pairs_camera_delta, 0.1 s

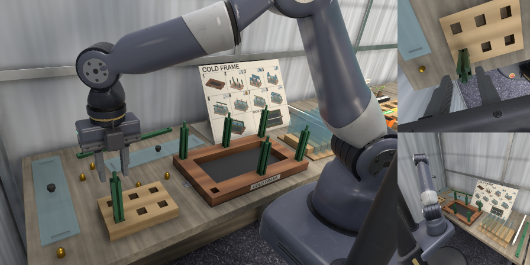R -178 83 562, -6 89 46, 86 -19 48, 35. Base. Camera 504, 6 -89 -46

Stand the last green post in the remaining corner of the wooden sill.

position x=-1 y=+29 z=+16 | base forward=+0 left=+0 turn_left=+0.0
